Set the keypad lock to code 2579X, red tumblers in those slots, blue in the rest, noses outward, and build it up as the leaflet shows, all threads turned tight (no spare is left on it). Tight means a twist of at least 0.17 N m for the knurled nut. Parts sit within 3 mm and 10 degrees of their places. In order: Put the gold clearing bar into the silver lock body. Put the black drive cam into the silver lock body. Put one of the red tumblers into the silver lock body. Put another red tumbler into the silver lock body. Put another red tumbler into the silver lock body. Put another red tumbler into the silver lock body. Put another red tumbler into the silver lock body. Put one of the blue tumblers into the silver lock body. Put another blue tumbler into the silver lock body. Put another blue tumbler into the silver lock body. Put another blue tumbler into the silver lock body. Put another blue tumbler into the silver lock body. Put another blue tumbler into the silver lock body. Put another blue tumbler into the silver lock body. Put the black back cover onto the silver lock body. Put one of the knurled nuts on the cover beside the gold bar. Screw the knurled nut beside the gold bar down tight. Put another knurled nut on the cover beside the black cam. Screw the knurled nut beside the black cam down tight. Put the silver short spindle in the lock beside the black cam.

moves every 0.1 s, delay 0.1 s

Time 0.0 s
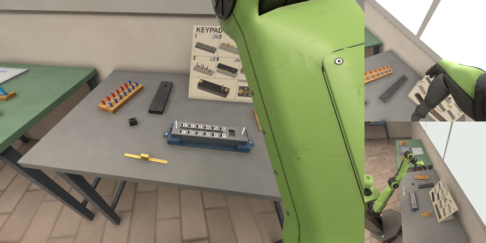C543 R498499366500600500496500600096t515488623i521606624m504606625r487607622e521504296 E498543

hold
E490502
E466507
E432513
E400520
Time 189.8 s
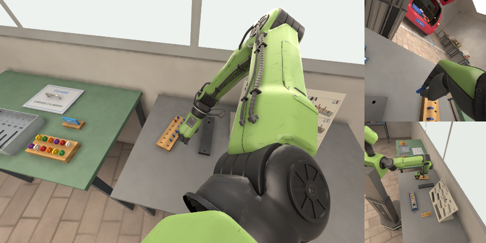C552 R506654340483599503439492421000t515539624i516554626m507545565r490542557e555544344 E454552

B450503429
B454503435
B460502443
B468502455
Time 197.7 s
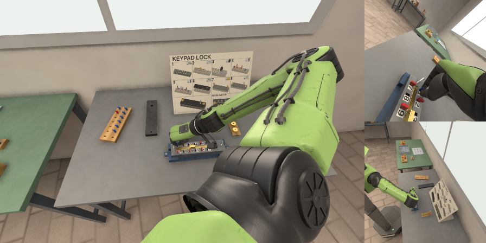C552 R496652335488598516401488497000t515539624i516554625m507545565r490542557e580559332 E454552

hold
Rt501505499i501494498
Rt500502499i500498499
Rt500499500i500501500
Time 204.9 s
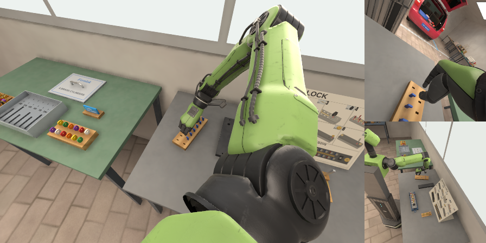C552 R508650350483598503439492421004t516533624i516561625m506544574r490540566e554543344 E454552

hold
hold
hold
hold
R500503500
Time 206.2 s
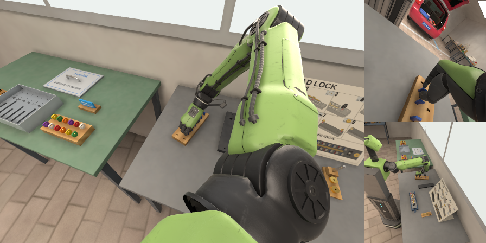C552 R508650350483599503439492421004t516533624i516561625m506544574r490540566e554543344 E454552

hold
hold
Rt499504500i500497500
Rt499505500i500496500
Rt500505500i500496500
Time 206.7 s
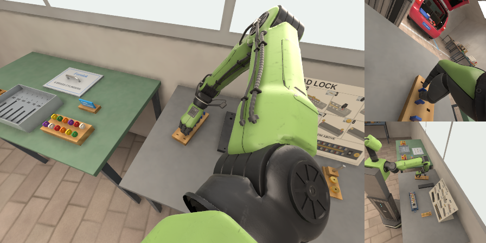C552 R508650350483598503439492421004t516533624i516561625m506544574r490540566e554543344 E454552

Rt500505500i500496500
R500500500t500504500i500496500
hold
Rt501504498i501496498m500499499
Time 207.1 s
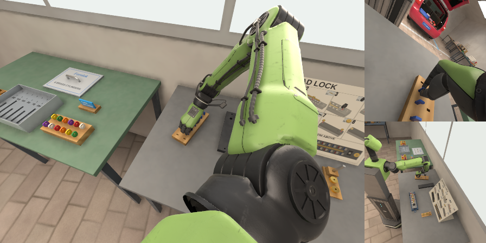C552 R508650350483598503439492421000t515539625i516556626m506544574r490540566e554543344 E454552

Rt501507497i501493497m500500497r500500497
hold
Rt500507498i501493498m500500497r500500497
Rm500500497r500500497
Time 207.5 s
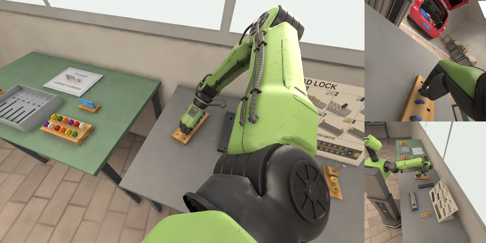C552 R508651350483599503439492421000t515540624i516555625m506544572r490540564e554543344 E454552

Rt501507498m500500497r500500497
Rm500500497r500500497
hold
R500495500m500500497r500501498e501495500
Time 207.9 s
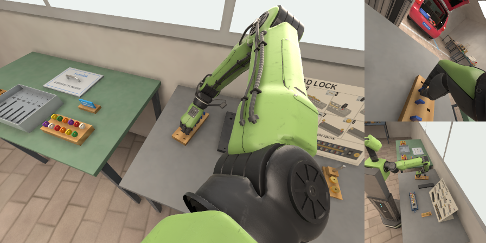C552 R508651350483599503439492421000t515540624i516555625m506544568r490540560e554543344 E454552

R500486500e501487500
R500478499e501480500
R500474499m500500499r500501499e501477500
R500475499e501477500
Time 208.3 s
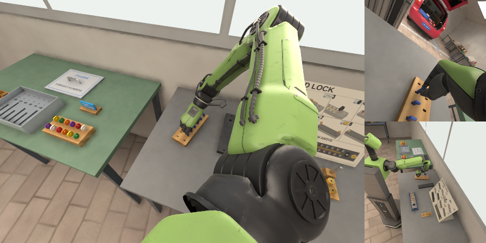C552 R508650350483598503439492421000t515540624i516555625m506544565r490541558e554543344 E454552

R501479500e501478500
R501487499e500486500
R500495499
hold
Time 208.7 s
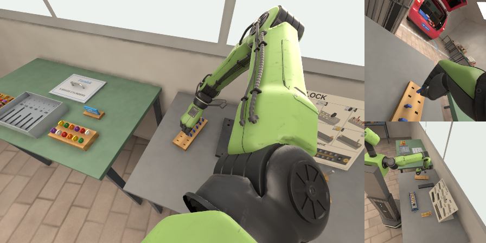C552 R508651350483598503439492421000t515540624i516555625m506544565r490542557e554543344 E454552

hold
hold
hold
B499500498
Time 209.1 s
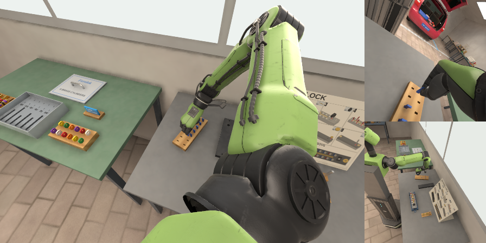C552 R508651350483599503439492421000t515540624i516555625m506544565r490542557e554543344 E454552

B497500490
B494500477
B491500463
R503500499 B487501452
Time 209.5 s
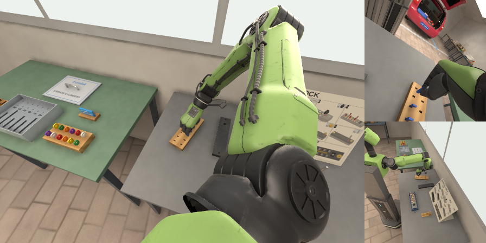C552 R508651350483599503439492421000t515540624i516555625m506544565r490542557e553543345 E454552

B484501442
R501499499500501501500 B482501434
R500499500 B480501428
B479501423
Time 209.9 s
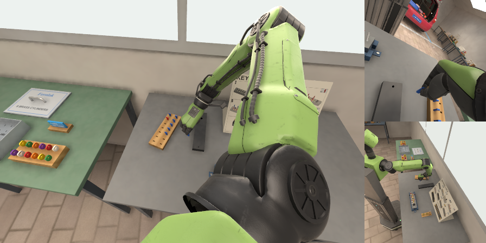C552 R508651350483598503439492421000t515540624i516555625m506544565r490542557e551544346 E454552

B478502421
R500500499 B478502420
B479502423
B480501428
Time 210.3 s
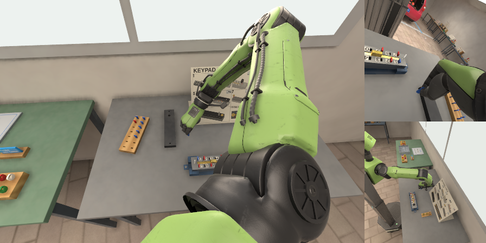C552 R508651350482598503439492421000t515540624i516555625m506544565r490542557e555544344 E454552

B482501434
B484501443
B487501452
B490501464
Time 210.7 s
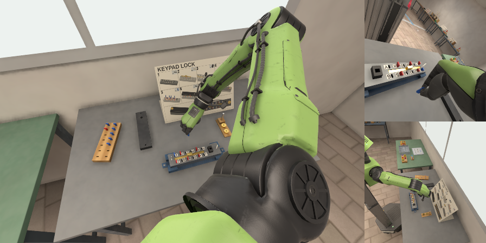C552 R508651350482598503439492421000t515540624i516555625m506544565r490542557e552544345 E454552

R498500500 B493500476
R497500500500499499500 B497500489
hold
hold
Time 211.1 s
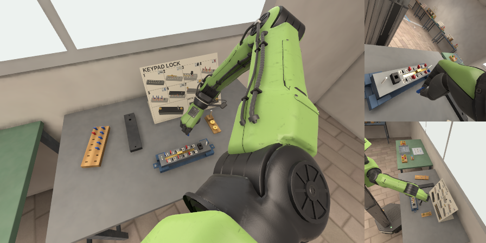C552 R508650350483598503439492421000t515540624i516555625m506544565r490542557e554544344 E454552

hold
hold
hold
hold
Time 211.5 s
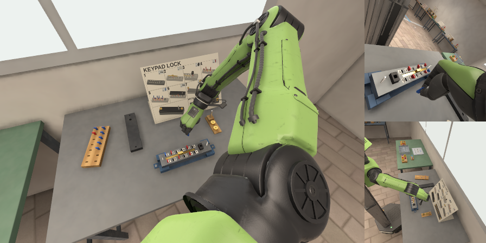C552 R508651350483598503439492421000t515540624i516555625m506544565r490542557e554543344 E454552

hold
R493494495499500502500
R486488488498501505500
R478482480497503508500
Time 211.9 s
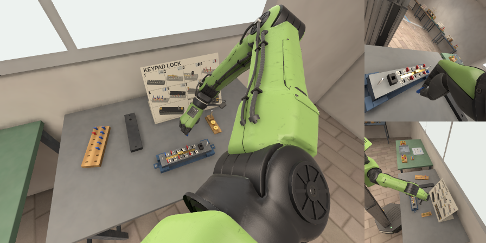C552 R506649349481598502440490421000t515540624i516555625m506544565r490542557e555543344 E454552

R472479474497506509500
R471483472497511507500
R475491474497515504500
R483499480498517500500
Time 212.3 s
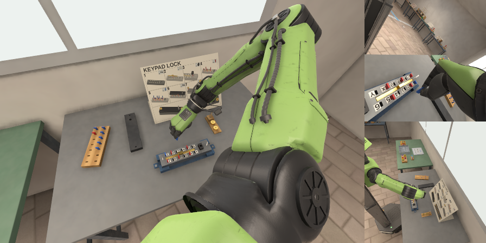C552 R495642338472596501432481429000t515540624i516555625m506544565r490542557e562542341 E454552

R491505486499517498500
R496509491500517496500
R500512493501517495500
R504513496501517494500
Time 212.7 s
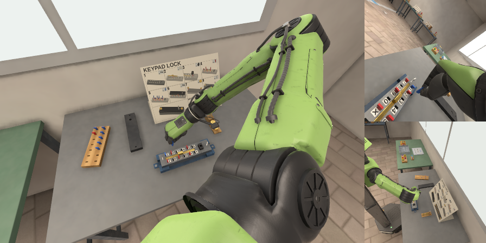C552 R491644333475597506418482446000t515540624i516555625m506544565r490542557e567546339 E454552

R506513497500516494500
R506511498500513495500
R505508499501509496500
R503504500501505498500
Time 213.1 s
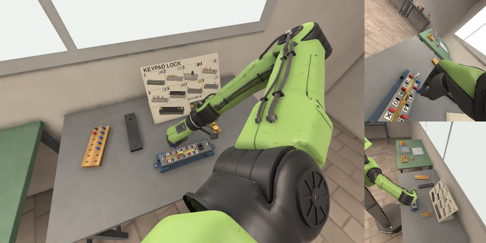C552 R494650332486598512406491468000t515540624i516555625m506544565r490542557e570549338 E454552

hold
hold
hold
R501501499499500501500
R501502499499501502500
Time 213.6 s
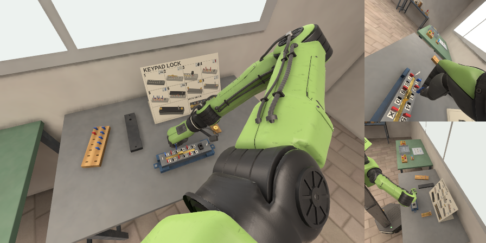C552 R495650332487598513405492470000t515540624i516555625m506544565r490542557e571550338 E454552

R501501499
hold
hold
hold
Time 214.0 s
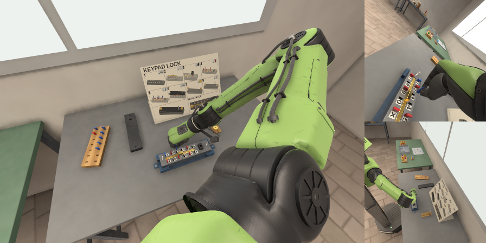C552 R495651332486598512405490471000t515540624i516555625m506544565r490542557e573551337 E454552

R500502500
R500508500e500507500
R500513500t502507498e500513500
R500513500e499513500
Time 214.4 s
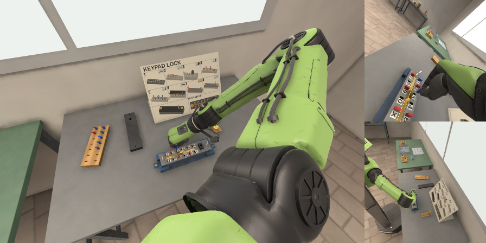C552 R495651332486598512405490471000t515540624i516555625m506544565r490542557e573551337 E454552

hold
hold
hold
R500500499
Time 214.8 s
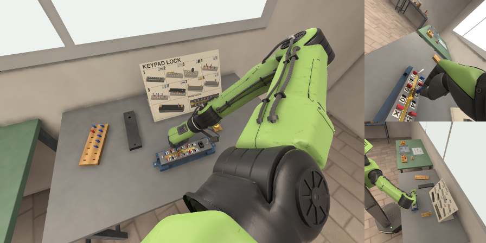C552 R495651332486598512405490471000t516540624i516555625m506544565r490542557e573552337 E454552

hold
hold
R500503500e499502501
R499505500e499505501
R499505500
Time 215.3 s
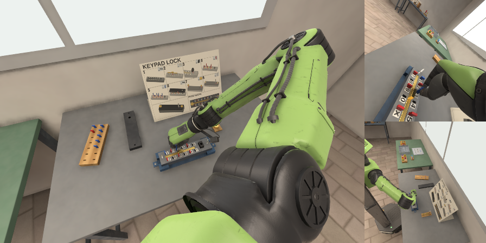C552 R495651332486598512405490471000t516540624i516555625m506544565r490542557e573552337 E454552

hold
hold
hold
R500501500
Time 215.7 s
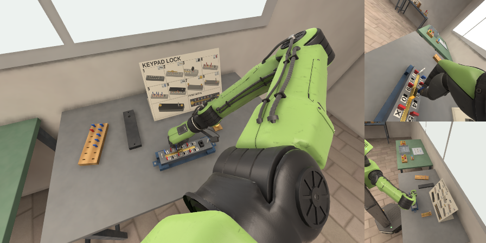C552 R495651332486598512405490471000t516540624i516555625m506544565r490542557e573551337 E454552

R500506500e500506500
R500510500e500510500
R500509500e499509500
hold
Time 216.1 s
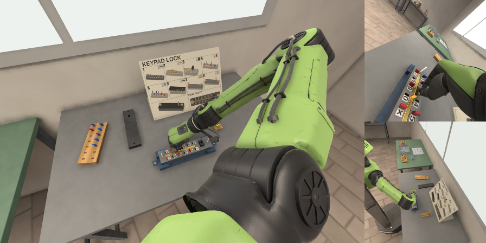C552 R495651332486598512405490471000t516540624i516555625m506544565r490542557e573552337 E454552

R500501500
hold
hold
hold
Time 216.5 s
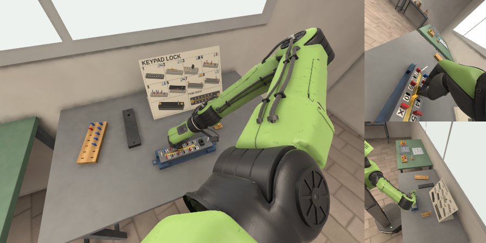C552 R495651332486598512405490471000t515540624i516555625m506544565r490542557e573551337 E454552

hold
hold
Rt501505498i501495498
Rt500502499i500498499
Rt500499500i500501500
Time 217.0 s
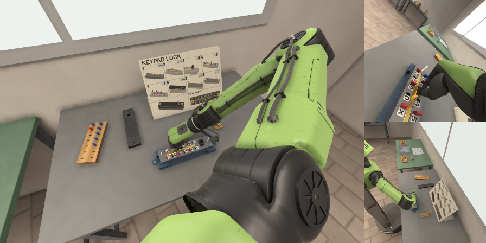C552 R495651332486598512405490471000t515540624i516555625m506544565r490542557e573551337 E454552

Rt500498500i500502500
Rt500496500i500503500
Rt500495501i499503500
Rt500495501
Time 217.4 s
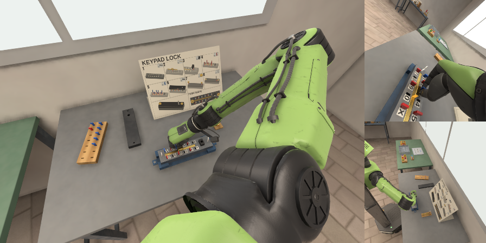C552 R495651332486598512405490471000t515539624i516558625m506544565r490542557e573551337 E454552

Ri500501500
Rt500495501
Rt501494501
hold
